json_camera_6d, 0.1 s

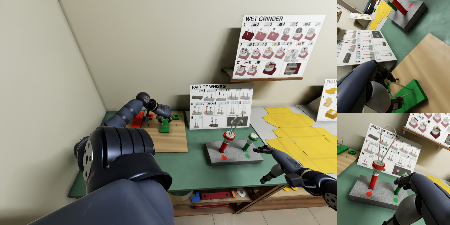R 361 206 506, -24 51 82, 18 -81 56, 96, tips 15 -12 123, 21 106 124, 4 106 125, -13 107 122, -28 104 102. L -25 53 800, 0 55 84, -100 0 0, 21, tips 15 -22 124, 15 -72 125, 6 -44 70, -10 -40 62, -21 -40 56. Base. Head 61 42. Camera 680, 0 -75 -67
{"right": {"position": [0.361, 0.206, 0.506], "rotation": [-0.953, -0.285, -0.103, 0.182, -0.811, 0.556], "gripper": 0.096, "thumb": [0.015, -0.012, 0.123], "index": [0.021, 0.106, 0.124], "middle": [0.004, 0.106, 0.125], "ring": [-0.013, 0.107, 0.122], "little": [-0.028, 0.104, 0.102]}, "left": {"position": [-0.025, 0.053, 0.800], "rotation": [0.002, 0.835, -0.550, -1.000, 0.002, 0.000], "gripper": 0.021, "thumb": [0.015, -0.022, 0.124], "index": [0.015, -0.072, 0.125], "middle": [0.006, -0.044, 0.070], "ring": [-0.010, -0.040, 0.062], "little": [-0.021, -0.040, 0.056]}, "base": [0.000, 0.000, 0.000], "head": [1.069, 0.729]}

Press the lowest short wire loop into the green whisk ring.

{"right": {"position": [0.361, 0.206, 0.506], "rotation": [-0.953, -0.285, -0.103, 0.182, -0.811, 0.555], "gripper": 0.096, "thumb": [0.015, -0.012, 0.123], "index": [0.021, 0.106, 0.124], "middle": [0.004, 0.106, 0.125], "ring": [-0.013, 0.107, 0.122], "little": [-0.028, 0.104, 0.102]}, "left": {"position": [-0.025, 0.044, 0.792], "rotation": [0.001, 0.835, -0.550, -1.000, 0.002, 0.000], "gripper": 0.006, "thumb": [0.015, -0.033, 0.122], "index": [0.016, -0.061, 0.123], "middle": [0.006, -0.044, 0.067], "ring": [-0.010, -0.040, 0.059], "little": [-0.020, -0.041, 0.055]}, "base": [0.000, 0.000, 0.000], "head": [1.069, 0.729]}
